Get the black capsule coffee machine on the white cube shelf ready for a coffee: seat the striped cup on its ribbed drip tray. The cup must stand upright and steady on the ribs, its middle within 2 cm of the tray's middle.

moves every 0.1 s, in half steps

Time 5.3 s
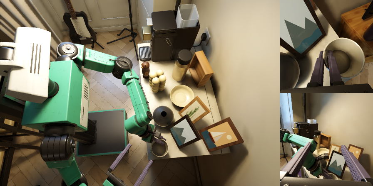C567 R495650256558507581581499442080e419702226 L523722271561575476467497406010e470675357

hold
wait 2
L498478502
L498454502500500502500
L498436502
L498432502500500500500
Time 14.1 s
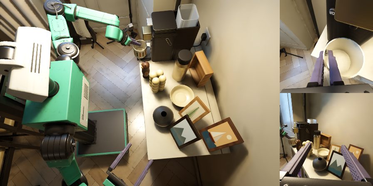C567 R495650257558507581581499442080e420702226 L492714426556576532553497415010e391643419

L517514509
L506512501500498500500
L500506498
hold
hold
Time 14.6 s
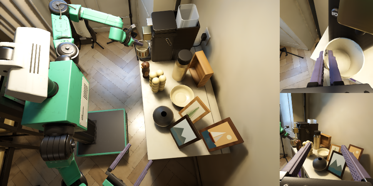C567 R495650256558507581581499442080e420702226 L494716427556575535555497417010e395644420

L498506498500500500526
hold
hold
hold
L498494498
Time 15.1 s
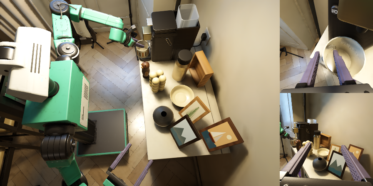C567 R495650257558507581581499442080e420702226 L494718427556576535555497417036e395644420

L487480492
L473462483
L461448477
L454438472500500502540
L449434469499500504540e447486468
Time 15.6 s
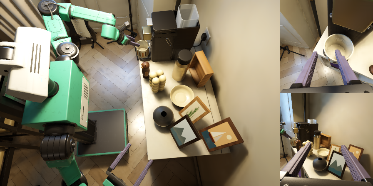C567 R495650257558507581581499442080e420702226 L485705421555576535556498417063e386640416

L449432469501500506533e443490468
L454440474
L463452477499500504500
L480472486499500504500
hold
